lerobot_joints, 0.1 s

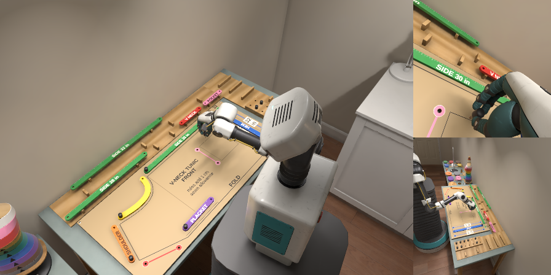R joints 1 32 107 15 -70 29, 457 -410 80, 3 -1 -100, 94 -33 4, 8, tips 15 34 124, 24 57 126, 6 58 125, -10 43 56, -22 42 52. Torso joints 405. Base. Camera -65 522 1248, 32 -58 -75, -87 -48 0
{"j1.pos": 0.9, "j2.pos": 32.4, "j3.pos": 107.4, "j4.pos": 14.8, "j5.pos": -70.4, "j6.pos": 29.2, "grip.pos": 9, "thumb_x.pos": 14.7, "thumb_y.pos": 34.4, "thumb_z.pos": 124.3, "index_x.pos": 23.9, "index_y.pos": 57.3, "index_z.pos": 125.6, "middle_x.pos": 6.3, "middle_y.pos": 58.3, "middle_z.pos": 124.8, "ring_x.pos": -10.4, "ring_y.pos": 42.8, "ring_z.pos": 56.2, "little_x.pos": -22.3, "little_y.pos": 41.7, "little_z.pos": 51.6, "t1.pos": 404.8, "forward.pos": 0.0, "left.pos": 0.0, "turn_left.pos": 0.0}

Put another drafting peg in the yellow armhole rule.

{"j1.pos": 6.3, "j2.pos": 23.9, "j3.pos": 106.4, "j4.pos": 15.0, "j5.pos": -72.8, "j6.pos": 15.4, "grip.pos": 0, "thumb_x.pos": 15.0, "thumb_y.pos": 41.4, "thumb_z.pos": 122.4, "index_x.pos": 23.0, "index_y.pos": 53.5, "index_z.pos": 124.3, "middle_x.pos": 6.2, "middle_y.pos": 54.6, "middle_z.pos": 123.1, "ring_x.pos": -10.6, "ring_y.pos": 42.5, "ring_z.pos": 56.0, "little_x.pos": -21.3, "little_y.pos": 41.2, "little_z.pos": 51.1, "t1.pos": 404.8, "forward.pos": -0.1, "left.pos": 0.0, "turn_left.pos": 0.0}
